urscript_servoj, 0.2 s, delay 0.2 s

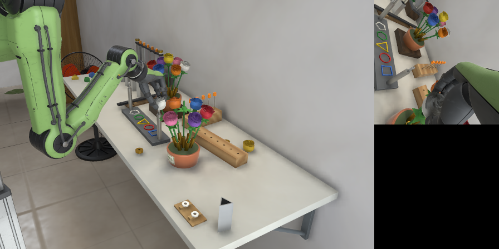R joints -7 1 137 -82 -27, 430 -175 1065, 23 -28 -93, 92 36 12, 35, tips 15 22 124, 23 72 126, 6 71 125, -10 43 56. Torso joints 881. Base. Camera -286 -899 1492, 69 57 -45, 65 -76 2
servoj([-0.1304, 0.0120, 2.3859, -1.4258, -0.4670])
rq_move(162)
set_thumb([0.015, 0.022, 0.124])
set_index([0.023, 0.072, 0.126])
set_middle([0.006, 0.071, 0.125])
set_ring([-0.010, 0.043, 0.056])
set_torso([0.881])
set_base([0.000, 0.000, 0.0000])

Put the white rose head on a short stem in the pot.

servoj([-0.1414, 0.0247, 2.3549, -1.3845, -0.4496])
rq_move(201)
set_thumb([0.017, 0.049, 0.117])
set_index([0.022, 0.057, 0.122])
set_middle([0.006, 0.058, 0.121])
set_base([0.000, 0.000, -0.0001])
